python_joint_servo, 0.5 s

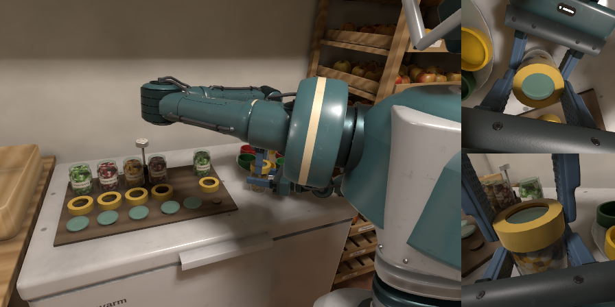R joints 59 -16 -108 65 -97 -13 -17, 337 360 48, 8 99 -11, 100 -8 1, 57. L joints 81 83 -87 127 85 -86 -46, 335 343 90, 0 0 -100, -100 -1 0, 59. Torso joints 405. Base. Camera -413 219 506, 85 25 -45, 31 -95 5
right.servo_j([1.038, -0.276, -1.880, 1.132, -1.692, -0.235, -0.291])
right.gripper.move(0.057)
left.servo_j([1.407, 1.453, -1.517, 2.212, 1.491, -1.497, -0.797])
left.gripper.move(0.059)
torso.move(0.405)
base.move(0.000, 0.000, 0.000)

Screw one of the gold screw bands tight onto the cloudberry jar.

right.servo_j([1.041, -0.277, -1.884, 1.131, -1.695, -0.238, -0.281])
right.gripper.move(0.047)
left.servo_j([1.362, 1.463, -1.472, 2.217, 1.487, -1.489, -1.878])
left.gripper.move(0.050)
